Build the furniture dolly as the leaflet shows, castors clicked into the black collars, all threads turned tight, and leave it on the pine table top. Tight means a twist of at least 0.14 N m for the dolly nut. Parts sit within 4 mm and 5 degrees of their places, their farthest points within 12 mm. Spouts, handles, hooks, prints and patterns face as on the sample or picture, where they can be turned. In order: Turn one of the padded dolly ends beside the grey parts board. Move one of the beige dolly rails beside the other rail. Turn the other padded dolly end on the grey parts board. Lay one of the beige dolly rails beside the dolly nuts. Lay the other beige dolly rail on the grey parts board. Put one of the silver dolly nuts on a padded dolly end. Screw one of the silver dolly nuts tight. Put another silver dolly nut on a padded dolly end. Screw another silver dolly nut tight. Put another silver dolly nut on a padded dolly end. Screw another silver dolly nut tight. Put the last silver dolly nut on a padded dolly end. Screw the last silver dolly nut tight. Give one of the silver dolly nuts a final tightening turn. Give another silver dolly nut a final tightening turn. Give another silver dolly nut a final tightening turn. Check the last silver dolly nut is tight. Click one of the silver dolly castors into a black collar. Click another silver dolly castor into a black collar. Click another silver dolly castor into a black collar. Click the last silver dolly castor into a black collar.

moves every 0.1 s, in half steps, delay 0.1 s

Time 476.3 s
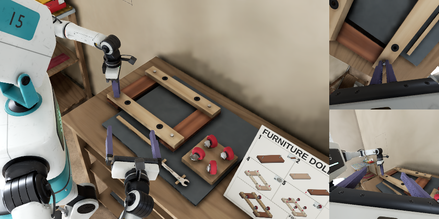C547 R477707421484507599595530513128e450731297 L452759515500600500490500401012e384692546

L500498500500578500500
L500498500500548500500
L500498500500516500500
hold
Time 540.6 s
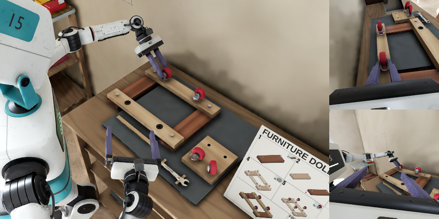C547 R477707421485507599595529513128e450732296 L506753543551570450430500429028e405706542

hold
hold
L500498500501500503520
hold
hold
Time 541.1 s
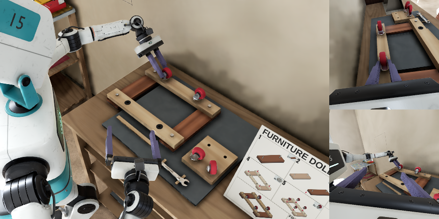C547 R477707421485507599595529513128e450732296 L506753543551570450430500429028e405706542

hold
L500502500
hold
hold
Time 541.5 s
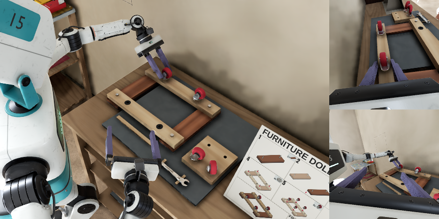C547 R477707421485507599595529513128e450732296 L506753543550571450430500429048e405705542

hold
L497494503
L494482504
L491466507
L491456507
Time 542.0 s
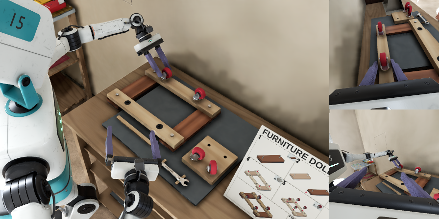C547 R477707421485507599595530513128e450732296 L505750543550571450430500429048e405704542

L492448494
L498444475
L507448449500498500500
L516460424
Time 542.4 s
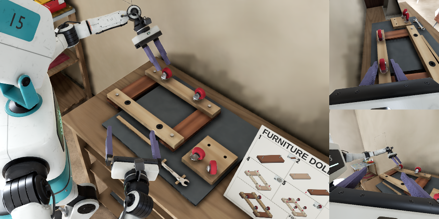C547 R477707421485507599595529513128e450732296 L504739540551571451430500429048e402701543

L521470407500498500500
L525476397500498500500
L527482394500498500500
L527486392500498500500
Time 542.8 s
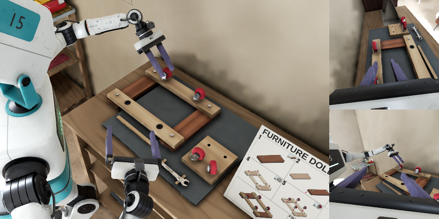C547 R477707421485507599595530513128e450732296 L509732520551571452432500427048e401700544

L527490392500498500500
L525494393499498502500e534492491
L526498391499498502500
L527500392500498500500
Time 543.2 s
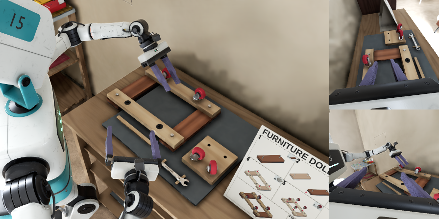C547 R477707421485507599595530513128e450732296 L514731496551572453433500426048e407699542

L527504394500498500500
L527506394500496500500
L525510393
L525514393500498500500
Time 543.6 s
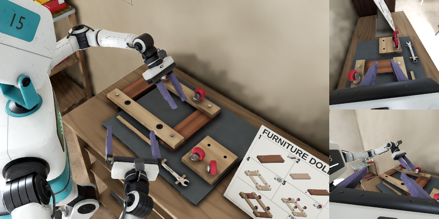C547 R477707421485507599595529513128e450732296 L520732472552572455434500424048e418699537

L527520394500498500500
L525524397500498500500
L522524409500498500500
L517524427500498500500
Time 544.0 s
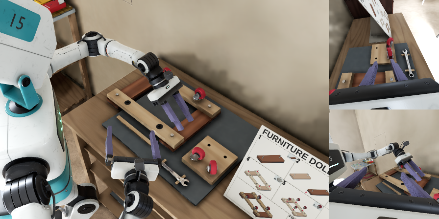C547 R477707421485507599595529513128e450732296 L525736449552573456435500424048e432700528

L513520449500498500500
L509516469
L504508486
L500502496
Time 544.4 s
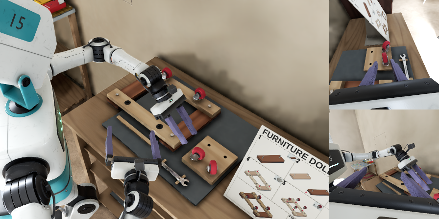C547 R477707421485507599595529513128e450732296 L528740439553573457436500423048e439702521

hold
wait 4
L503508499500498500500
L504518495
L509530489500498500500
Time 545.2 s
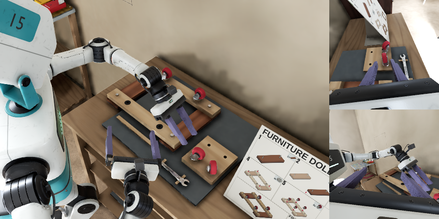C547 R477707421485507599595529513128e450732296 L528741439553573457437500423048e439702520

L513540486502496501500
L516544483
L518540484e512510481
L519538486
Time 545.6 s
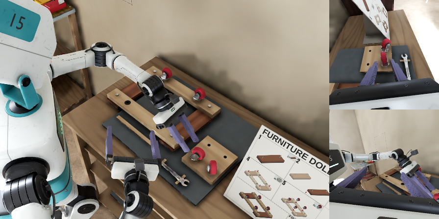C547 R477707421485507599595530513128e450732296 L531749436553573458438500421048e442706517

L518532488
L511524490
L507514494
L503506497
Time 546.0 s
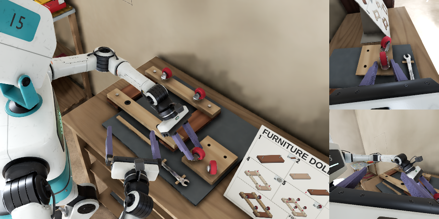C547 R478707421485507599595529513128e450732296 L534756433553574458438500421048e444708513

hold
hold
L500500500500500500460
L500500500500500500460
L500500500500500500460
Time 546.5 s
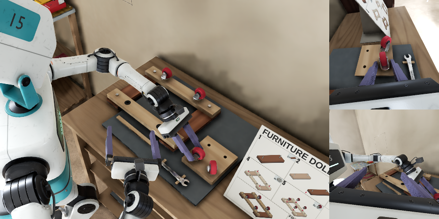C547 R477707421485507599595529513128e450732296 L535757433554573458438500421048e444708513

L500500500500500500460
hold
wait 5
L500496500
L500492500
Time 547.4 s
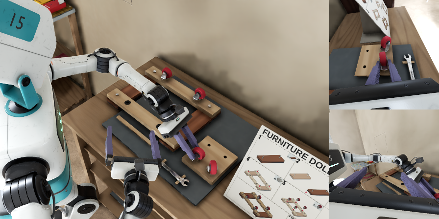C547 R477707421485507599595529513128e450732296 L535757433553573458438500421028e444709513

L500482500
L500474500
L496464505
L489452510
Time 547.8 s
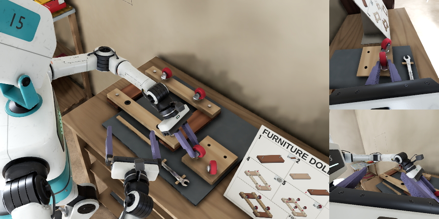C547 R477707421485507599595530513128e450732296 L534752433553574458438500421028e444707513

L474440524498502499500
L459438534498504499500
L444444550498508499500
L432456560498508499500
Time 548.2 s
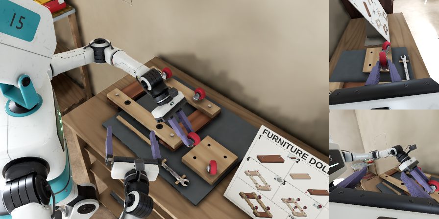C547 R477707421485507599595529513128e450732296 L528740439553573457437500422028e440702519

L423476567499510497500
L421496566499510497500
L431514559498508499500
L444524550497506501500
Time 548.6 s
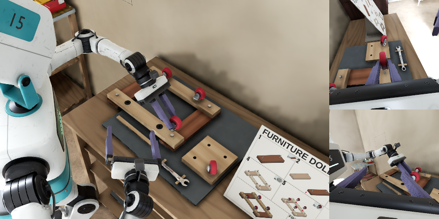C547 R477707421485507599595529513128e450732296 L512736453552571453432501427028e424701534

L461526533
L477520518500504500500
L490512509
hold
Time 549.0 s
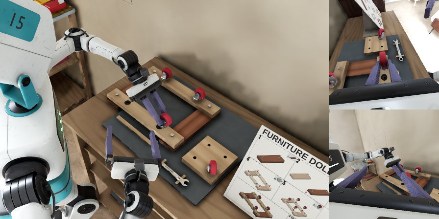C547 R477707421485507599595530513128e450732296 L504741460550571451430500429028e412703540

hold
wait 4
L495502507
L490506518
L485512529
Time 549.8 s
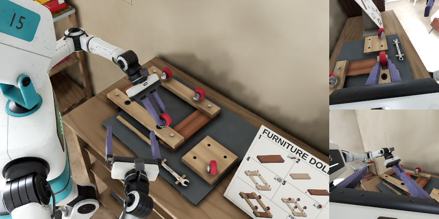C547 R478707421485507599595530513128e450732296 L504741461550571451430500429028e411703540

L483516534
L486516527
L492518514
L498518506
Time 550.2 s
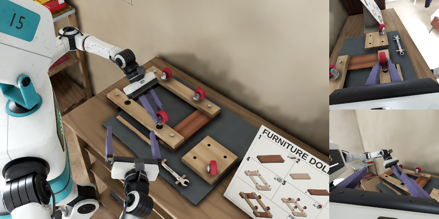C547 R477707421485507599595529513128e450732296 L501744467550571451430500429028e405703542

L499516502e497498501
L500512500
L502506501
hold
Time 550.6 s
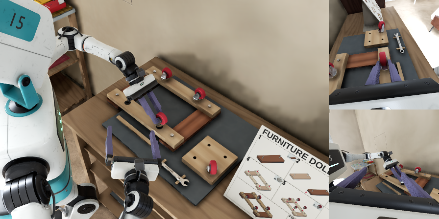C547 R477707421485507599595529513128e450732296 L500748467550571451430500429028e404704542

L500500500
hold
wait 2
L500506500
L500516500
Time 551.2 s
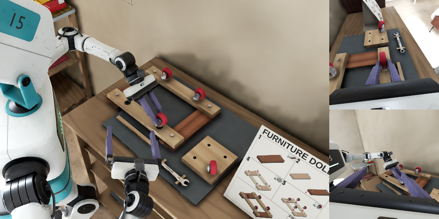C547 R477707421485507599595530513128e450732296 L500748467550571451430500429028e404704542

L500520500
L500516500
L500514500
L500514500
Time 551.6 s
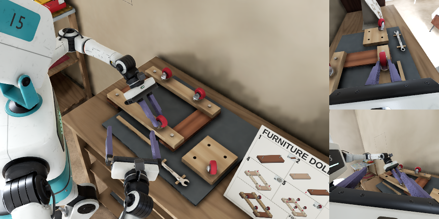C547 R477707421485507599595529513128e450732296 L501752467550571450430500429028e404705542

L500520500
L500524500
L500528500
L500534500
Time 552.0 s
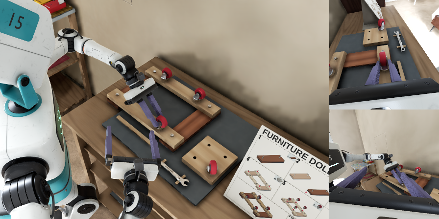C547 R477707421485507599595529513128e450732296 L500752467551570450430500429028e404706542

L500538500
hold
hold
L500528500
L500520500
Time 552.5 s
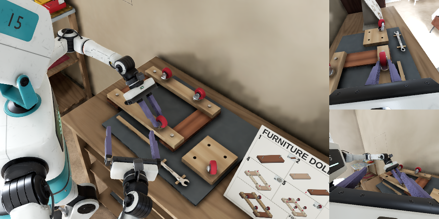C547 R477707421485507599595529513128e450732296 L500752467551570450430500429028e403706542

L500518500
hold
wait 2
L500508500
L500502500
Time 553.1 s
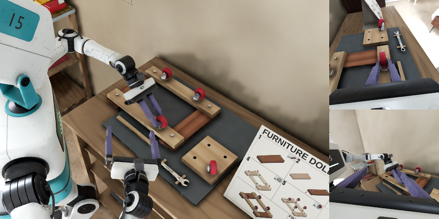C547 R477707421485507599595529513128e450732296 L501752467551570450430500429028e404706542

L500500500
hold
hold
L500500500502500501520
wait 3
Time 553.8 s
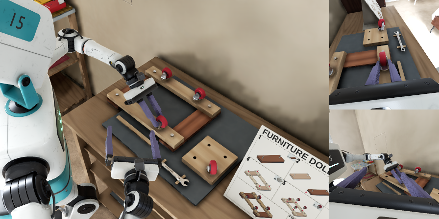C547 R477707421485507599595529513128e450732296 L501752467551570450430500429028e403706542

hold
hold
hold
hold
L497492501
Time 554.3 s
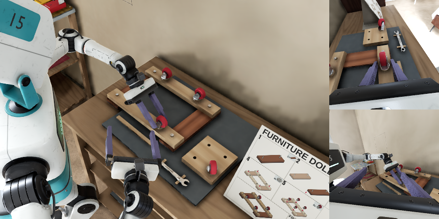C547 R477707421485507599595529513128e450732296 L501752467550571451430500429048e404706542

L496482505
L491468511
L487456516
L489440526500498500500
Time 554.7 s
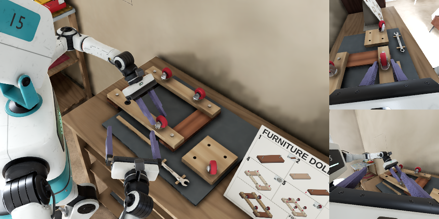C547 R477707421485507599595530513128e450732296 L499747469551571451430500429048e402704543

L494430539499494502500
L500424555501488503500
L505426568501484503500
L511432581502482501500
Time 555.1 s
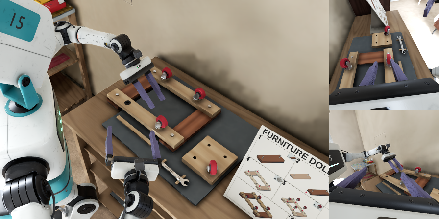C547 R477707421485507599595529513128e450732296 L498731479553572454435500424048e398698545

L515440591502478501500
L514448598501476503500
L514456602501476503500
L516468608503474503500e488482503
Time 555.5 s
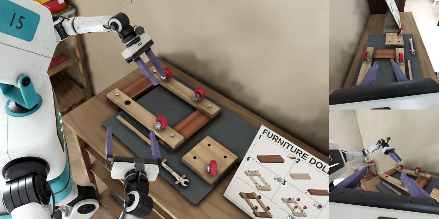C547 R477707421485507599595529513128e450732296 L501718499559573464448500415048e394694546

L516480608503474503500
L515492596501476503500
L511502581502480501500
L508508558502486501500
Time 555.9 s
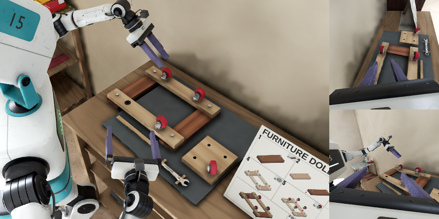C547 R477707421485507599595529513128e450732296 L504715521562574476464499407048e393691546

L505508535502492501500
L503506514502496501500
hold
L500500500
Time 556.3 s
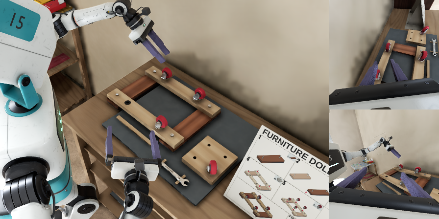C547 R477707421485507599595530513128e450732296 L505716528563575480469500405048e392691546

hold
R503500499500500500460
R512504498496500498460
R527510499491502496460
R552520496486502492460
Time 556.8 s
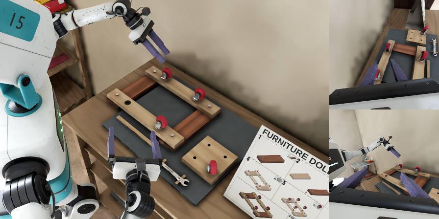C547 R479708421485509598595529512113e451731296 L505716528563575480469500405048e392691546

R571530492481502489460
R592538490473504486460
R603544488469506486477
R608548488467506486500
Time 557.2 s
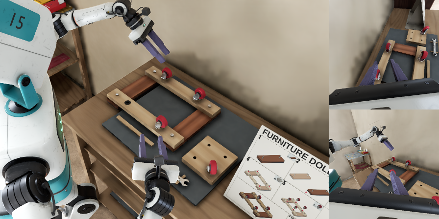C547 R496714419489526596597522506046e460728299 L505716528563575480470500405048e392691546

R609550486467506486500
R607550485467506486500
R607552485467506486500
R607554485467506486500
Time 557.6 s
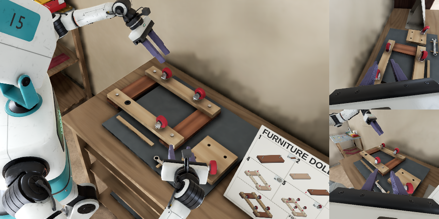C547 R520725416496550587599512498046e472723308 L505716528563575480470500405048e392691546

R605554485468508488500
R593550486470506489500
R577542488475504491500
R556532492483504493500
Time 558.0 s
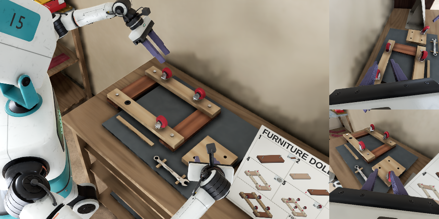C547 R541736412503568573600503493046e482718319 L505716528563575480470500405048e392691546

R535520495489504495500
R516508498
hold
hold
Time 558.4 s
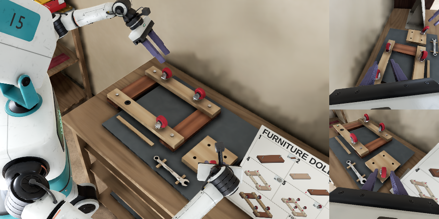C547 R548740411506573568600501491046e486715324 L505716528563575480469500405048e392691546

R500500500
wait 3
R501508503498496499500
R501518507498492499500
R503530514500490500500
R503538519500488500500
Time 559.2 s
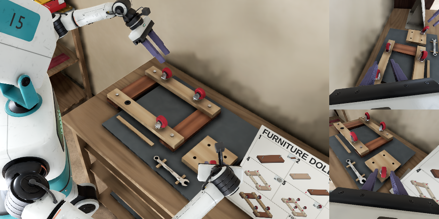C547 R548742412504573568600500494046e486716325 L505716528563575480469500405048e392691546

R500542524500488500500
R500542524
R500540524500498500500
R499534522
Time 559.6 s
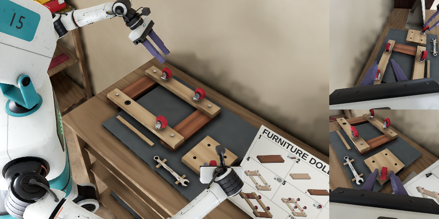C547 R548751417499573568600500501046e487718331 L505716528563575480469500405048e392691546

R500524515
R500514509
R500506504
hold
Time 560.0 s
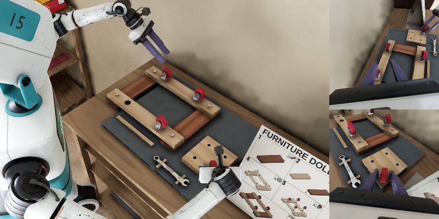C547 R548756420499573568600500502046e487720334 L505716528563575480469500405048e392691546

hold
R500500500500500500460
R500500500500500500460
R500500500500500500460
hold
R500500500500500500460
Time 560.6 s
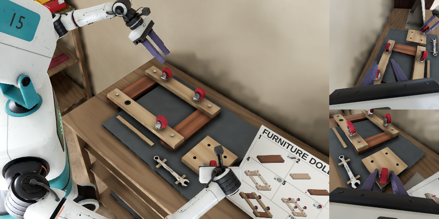C547 R548757421499573568600500502042e487720334 L505716528563575480469500405048e392691546

R500500500500500500490
R500500500500500500490
R500500500500500500490
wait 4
R500496500
R500492500
R500482500
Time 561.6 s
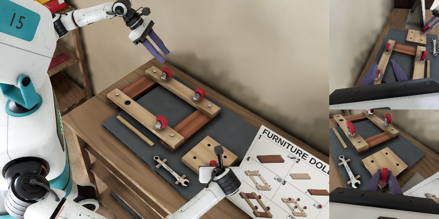C547 R548756420499573568600500502027e487720334 L505716528563575480469500405048e392691546

R500474500
R498460504500498500500
R494446513500496500500
R486432527500494500500
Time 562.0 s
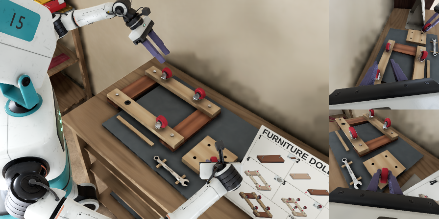C547 R548749421498573568600500502027e488718334 L505716528563575480469500405048e392691546

R478426541500490500500
R468424558500486500500
R459428569500482500500
R451434577500480500500
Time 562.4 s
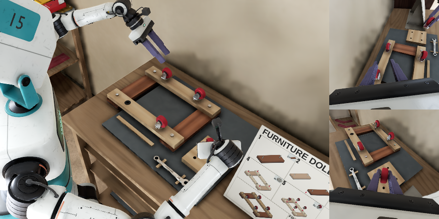C547 R542734431492573567599500511027e492711340 L505716528563575480469500405048e392691546

R447442582500480500500
R440454583500480500500
R433462584500478500500
R429470583501476498500
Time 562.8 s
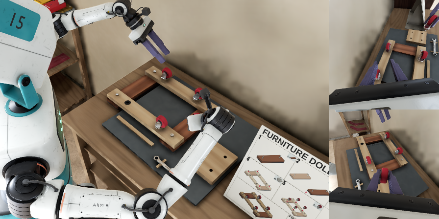C547 R530722449482574565596501526027e495704354 L505716528563575480469500405048e392691546

R425480583501476498500e495488572
R422492579500476500500
R418500578500478500500
R414510572500478500500
